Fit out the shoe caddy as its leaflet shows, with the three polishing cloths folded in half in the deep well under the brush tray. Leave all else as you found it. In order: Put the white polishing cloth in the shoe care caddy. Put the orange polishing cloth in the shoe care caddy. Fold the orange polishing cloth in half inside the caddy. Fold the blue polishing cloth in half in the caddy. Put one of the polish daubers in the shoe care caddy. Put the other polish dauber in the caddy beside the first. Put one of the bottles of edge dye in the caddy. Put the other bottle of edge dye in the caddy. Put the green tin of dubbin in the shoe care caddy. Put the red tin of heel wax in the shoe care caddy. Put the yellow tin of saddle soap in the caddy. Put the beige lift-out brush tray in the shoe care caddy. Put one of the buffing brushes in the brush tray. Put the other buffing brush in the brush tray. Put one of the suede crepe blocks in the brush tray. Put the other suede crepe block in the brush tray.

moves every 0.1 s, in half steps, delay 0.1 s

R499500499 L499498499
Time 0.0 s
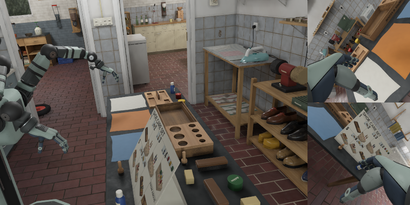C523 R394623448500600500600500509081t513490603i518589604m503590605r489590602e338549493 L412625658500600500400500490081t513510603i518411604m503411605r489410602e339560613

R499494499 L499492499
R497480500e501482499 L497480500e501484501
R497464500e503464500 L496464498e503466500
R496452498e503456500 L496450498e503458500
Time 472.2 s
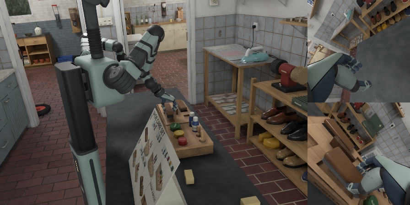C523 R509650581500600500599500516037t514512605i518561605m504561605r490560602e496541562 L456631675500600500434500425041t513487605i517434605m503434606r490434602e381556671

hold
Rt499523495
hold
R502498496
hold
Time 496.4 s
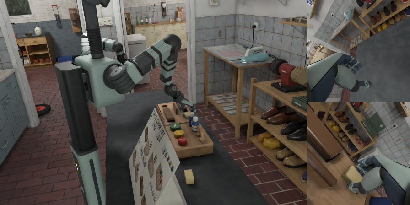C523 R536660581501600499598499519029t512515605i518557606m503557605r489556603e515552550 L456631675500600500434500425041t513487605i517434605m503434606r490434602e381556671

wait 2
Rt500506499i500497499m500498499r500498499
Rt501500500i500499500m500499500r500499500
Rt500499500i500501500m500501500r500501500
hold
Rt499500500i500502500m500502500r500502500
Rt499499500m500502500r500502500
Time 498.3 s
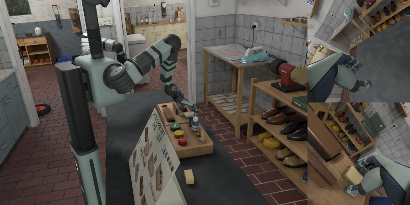C523 R536660580501600499598499519053t512506605i517572606m503572605r489572602e515552549 L456631675500600500434500425041t513487605i517434605m503434606r490434602e381556671

R499488499
R500478497
R500470497
R499462499
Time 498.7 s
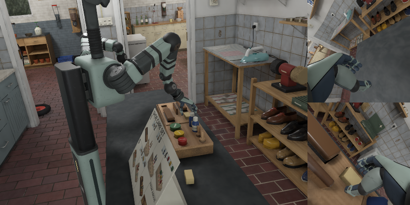C523 R535658580501600499598499519053t512506605i517572606m503572605r489572602e514549549 L456631675500600500434500425041t513487605i517434605m503434606r490434602e381556671

R499458499
R500460497
R500466497
R499476499
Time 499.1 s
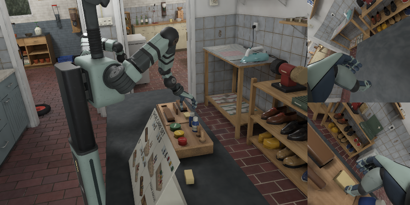C523 R536649581501600499598499519053t512506605i517572606m503572605r489572602e512543545 L456631675500600500434500425041t513487605i517434605m503434606r490434602e381556671

R499484499
R499492499
hold
hold
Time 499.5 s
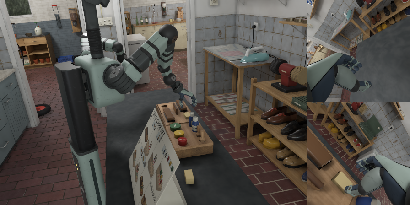C523 R535646581501600499598499519053t512506605i517572606m503572605r489572602e511540544 L456631675500600500434500425041t513487605i517434605m503434606r490434602e381556671

hold
R502492493500502500500t500497500i500504500m500504500r500504500
R503484489500506500500
R505474482501512501500
R505466473501518501500
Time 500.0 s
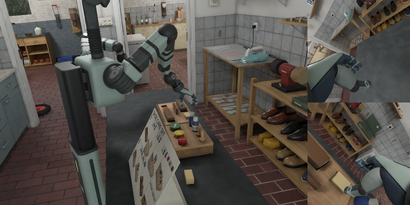C523 R536644580501600499599499517057t512505605i517575606m503575605r489575602e510538543 L456631675500600500434500425041t513487605i517434605m503434606r490434602e381556671

R508456468500522500500
R508452465500526500500
R507458461500528500500
R508468456500530500500
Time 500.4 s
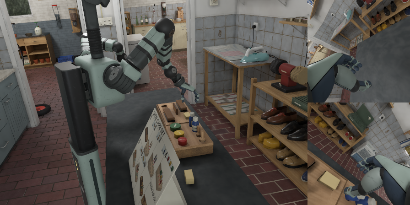C523 R538634573500600500600500498059t512504605i517576606m503576605r489576602e507532537 L456631675500600500434500425041t513487605i517434605m503434606r490434602e381556671

R510478452500534500500
R508488448500536500500
R508492445500536500500
R508494445500536500500
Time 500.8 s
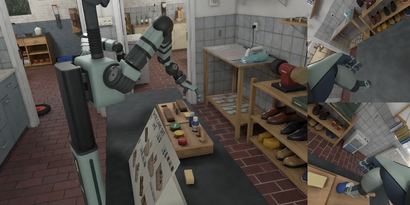C523 R540630563500600500596500472059t512504605i517576606m503576605r489576602e505529534 L456631675500600500434500425041t513487605i517434605m503434606r490434602e381556671

R508496445500536500500
R507496444500536500500e509506480
R507496446500536500500
R507494446500536500500
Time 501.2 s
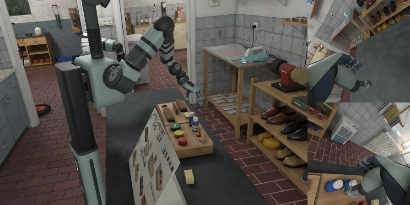C523 R542629551500600500585500447059t512504605i517576606m503576605r489576602e507529530 L456631675500600500434500425041t513487605i517434605m503434606r490434602e381556671

R507494446500536500500
R508496445500536500500
R508496445500536500500
R507496444499536501500
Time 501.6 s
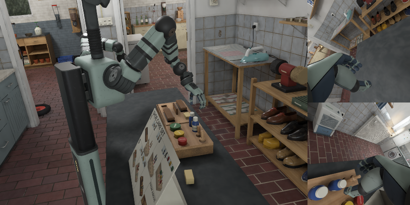C523 R544628541500600501569500428059t512504605i517576606m503576605r489576602e508529525 L456631675500600500434500425041t513487605i517434605m503434606r490434602e381556671

R506496445499536501500
R507496446500536500500
R504496449500536500500e500498494
R501498449499536499500e499498499
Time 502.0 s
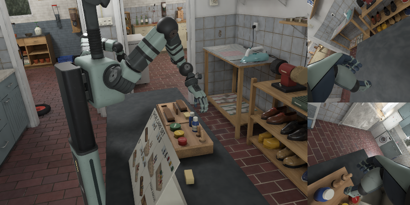C523 R545628529500600500547500412059t512504605i517576606m503576605r489576602e510530520 L456631675500600500434500425041t513487605i517434605m503434606r490434602e381556671

R498500452499536499500
R494502453500536500500
R494504453500536500500
R493504455500536500500e507506490
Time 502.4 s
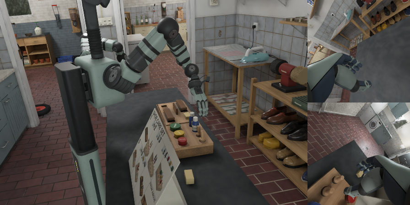C523 R545628518500600500517500402059t512504605i517576606m503576605r489576602e510530517 L456631675500600500434500425041t513487605i517434605m503434606r490434602e381556671

R491506456500536500500e503502497
R491504456500536500500e506506492
R491504456500536500500
R493504455500536500500
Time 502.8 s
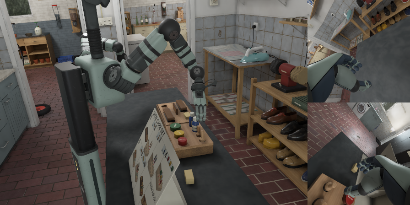C523 R544629508500600500489500401059t512504605i517576606m503576605r489576602e511531514 L456631675500600500434500425041t513487605i517434605m503434606r490434602e381556671

R493504455500536500500
R493504455500536500500e506510486
R493506455500536500500e504508493
R491504456500536500500e506510489
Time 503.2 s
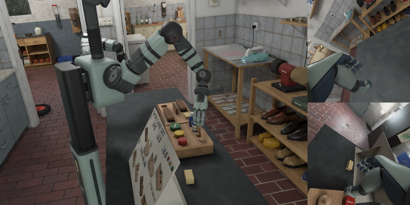C523 R543630498500600500463500407059t512504605i517576606m503576605r489576602e513533509 L456631675500600500434500425041t513487605i517434605m503434606r490434602e381556671

R491504456500536500500e509514480
R491504456500536500500e509516475
R491506456500536500500e511518473
R490508457500536500500e509520472
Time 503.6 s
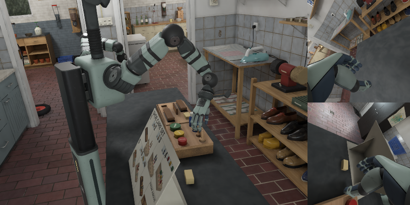C523 R542631490500600500441500419059t512504605i517576606m503576605r489576602e514536504 L456631675500600500434500425041t513487605i517434605m503434606r490434602e381556671

R486510459499536501500
R481516460500536500500
R477522461499536499500e504518469
R473524463499536499500e502516473
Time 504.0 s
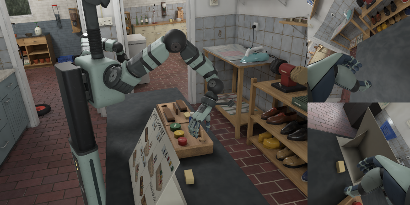C523 R538635480500600501419500441059t512504605i517576606m503576605r489576602e515540497 L456631675500600500434500425041t513487605i517434605m503434606r490434602e381556671

R470526465500536500500e501520466
R468528467500536500500
R470530465500536500500
R471528464500536500500
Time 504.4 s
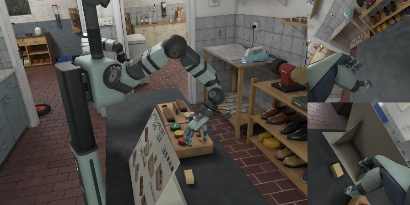C523 R533640473500600500407500462059t512504605i517576606m503576605r489576602e515544489 L456631675500600500434500425041t513487605i517434605m503434606r490434602e381556671

R470528465500534500500
R471530470500532500500
R475530477500526500500
R478532482500518500500
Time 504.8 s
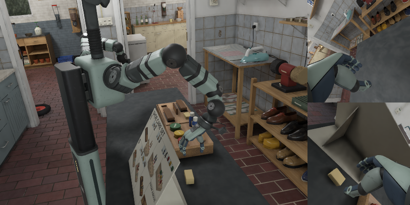C523 R527648465500600500400500491059t512504605i517576606m503576605r489576602e513550478 L456631674500600500434500425041t513487605i517434605m503434606r490434602e381556671

R483534488499510499500
R486536494
R487534498
R489528500500500500500
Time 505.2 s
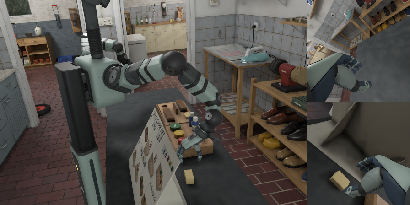C523 R524656463500600500400500497059t512504605i517576606m503576605r489576602e512556473 L456631674500600500434500425041t513487605i517434605m503434606r490434602e381556671

R492518500
R494512500
hold
hold
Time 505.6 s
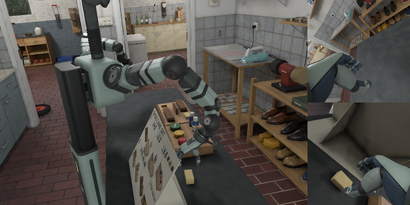C523 R522660463500600500400500497059t512504605i517576606m503576605r489576602e513559472 L456631674500600500434500425041t513487605i517434605m503434606r490434602e381556671

hold
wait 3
R497498503
hold
R497498500
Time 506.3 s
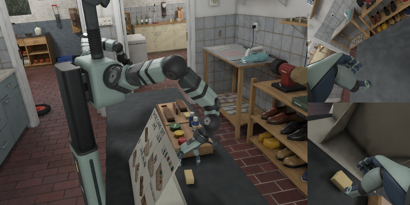C523 R522660463500600500400500497059t512504605i517576606m503576605r489576602e512559472 L456631674500600500434500425041t513487605i517434605m503434606r490434602e381556671

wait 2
R497502500
R497506500
R499514499
R499520499
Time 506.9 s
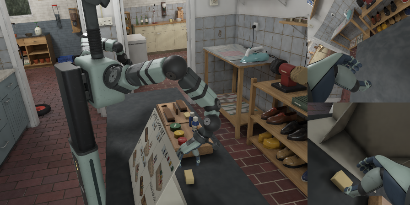C523 R522660463500600500400500497059t512504605i517576606m503576605r489576602e513560472 L456631674500600500434500425041t513487605i517434605m503434606r490434602e381556671

R499524499
R499526499500502500500
R499528499
R499526499
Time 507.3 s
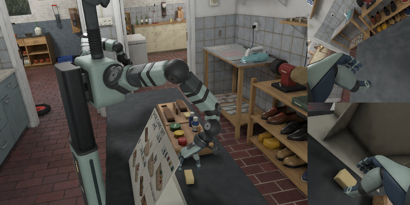C523 R523666463500600500400500498059t512504605i517576606m503576605r489576602e514564472 L456631674500600500434500425041t513487605i517434605m503434606r490434602e381556671

R497524500
R497520500
R497518500
R499514499
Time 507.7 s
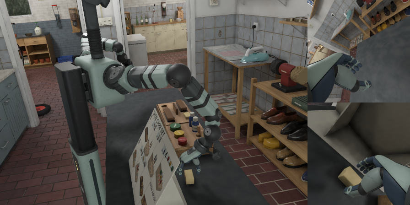C523 R523671463500600500400500498059t512504605i517576606m503576605r489576602e516568473 L456631674500600500434500425041t513487605i517434605m503434606r490434602e381556671

R499508499
R497504500
R499502501
hold
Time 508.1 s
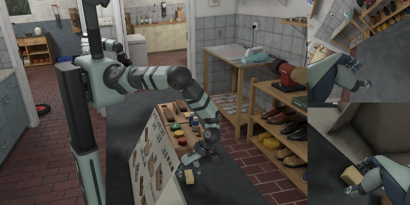C523 R523674463500600500400500498059t512504605i517576606m503576605r489576602e517570473 L456631674500600500434500425041t513487605i517434605m503434606r490434602e381556671

hold
R497498500
Rm501498500r500498500
Rt501503500i500497500m501495500r500495500
Rm500495500r500495500
Rm500495500r500495500
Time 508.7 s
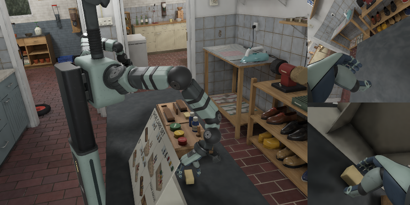C523 R523674463500600500400500498058t512504605i517575606m504574605r489574602e517570473 L456631674500600500434500425041t513487605i517434605m503434606r490434602e381556671

Rt500503500i500497500m500495500r500495500
Rt500503500i500497500m500495500r500495500
Rm500495500r500495500
Rt500503500i500497500m500495500r500495500
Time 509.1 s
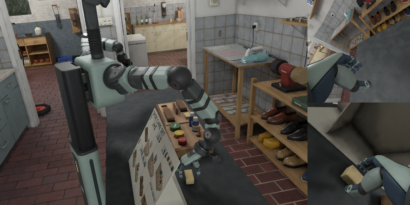C523 R523674463500600500400500498049t513507605i517571606m504568605r489568602e517570473 L456631674500600500434500425041t513487605i517434605m503434606r490434602e381556671

Rt500503500i500497500m500495500r500495500
Rt500504500i500496500m500495500r500495500
Rt500504500i500496500m500495500r500495500
Rt500504500i500495500m500495500r500495500
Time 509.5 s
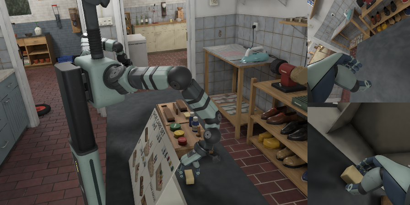C523 R523674463500600500400500498043t513510605i517569606m503563605r489563602e517570473 L456631674500600500434500425041t513487605i517434605m503434606r490434602e381556671

Rt500505500i500495500m500495500r500495500
Rt500505500i500494500m500495500r500495500
Rt500501500i500493500m500500499r500495500
Ri500493500r500501500
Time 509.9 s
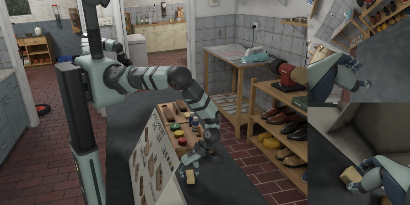C523 R523674463500600500400500498034t513514605i517563606m503558606r489557602e517570473 L456631674500600500434500425041t513487605i517434605m503434606r490434602e381556671

Ri500493499r500501500
Rt499504499i500498499r500499500
Rt500509499i500497499m500498500r500499500
Rt501514498i500495499m500497500r500498499
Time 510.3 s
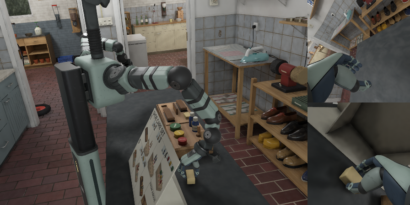C523 R523674463500600500400500498032t513513605i517557606m503558605r489557602e517570473 L456631674500600500434500425041t513487605i517434605m503434606r490434602e381556671

Rt501515497i500493498r501497499
Ri500492498m500497499
Ri500491498m500496499r500498499
hold
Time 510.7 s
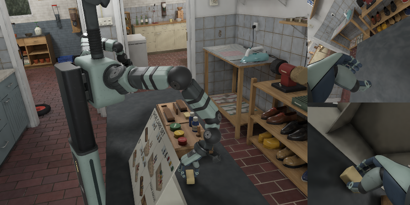C523 R523674463500600500400500498029t513516605i518558605m503557605r490556602e517570473 L456631674500600500434500425041t513487605i517434605m503434606r490434602e381556671

Rt500513498
hold
R497494500
R497488500
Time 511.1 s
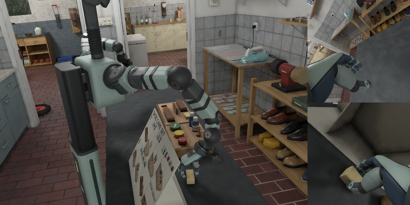C523 R523674463500600500400500498029t513515605i518557606m503557605r489556602e517570473 L456631674500600500434500425041t513487605i517434605m503434606r490434602e381556671

R500478500
R500468500
R499460501
R499456501
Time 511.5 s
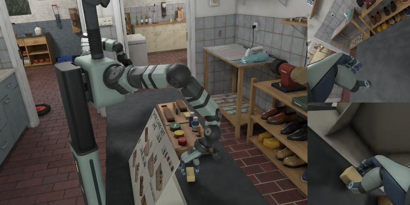C523 R523670463500600500400500498029t513515605i518557606m503557605r489556602e515567472 L456631674500600500434500425041t513487605i517434605m503434606r490434602e381556671

R503452503500498500500
R507448504500494500500
R510444507500492500500
R514442512500488500500
